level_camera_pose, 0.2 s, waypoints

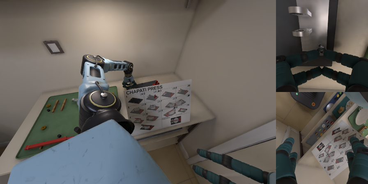R 196 279 1, -19 92 34, -82 -34 46, 112, tips 19 -66 131, 19 66 131, -19 66 131, -19 -66 131. L -80 582 626, 0 100 0, -95 0 -31, 6, tips 19 10 109, 19 -12 109, -19 -7 108, -19 6 107. Base. Head 60 46. Camera 1436, 0 72 70, 100 0 0
R549570250481592534418466546112t500500500i500500500m500500500r500500500 L480645406500600500405500469006t500500500i500500500m500500500r500500500 B500500500 E500500

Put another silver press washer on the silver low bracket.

L480646407500600500405500470000t500497499i500505497m500501499r500499499
